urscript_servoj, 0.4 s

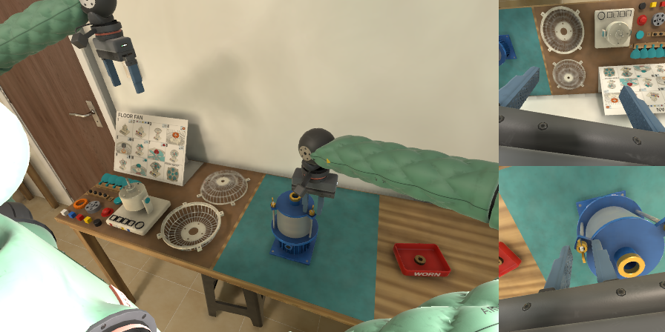R joints 105 48 -108 123 -85 79 -119, 637 -163 1003, 0 0 -100, -21 98 0, 28. L joints 138 69 -102 124 123 -107 54, 516 350 1334, 0 0 -100, 8 100 0, 110. Torso joints 665. Base. Camera 107 -363 1571, 64 49 -59, 56 -82 -8
servoj([1.8373, 0.8404, -1.8819, 2.1474, -1.4899, 1.3817, -2.0799]) # right
rq_move(191) # right
servoj([2.4080, 1.1990, -1.7838, 2.1615, 2.1409, -1.8630, 0.9402]) # left
rq_move(0) # left
set_torso([0.665])
set_base([0.000, 0.000, 0.0000])

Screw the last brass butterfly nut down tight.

servoj([1.8667, 0.8303, -1.8738, 2.1467, -1.4507, 1.3907, -2.0840]) # right
rq_move(255) # right
servoj([2.4070, 1.1993, -1.7844, 2.1613, 2.1398, -1.8623, 0.9394]) # left
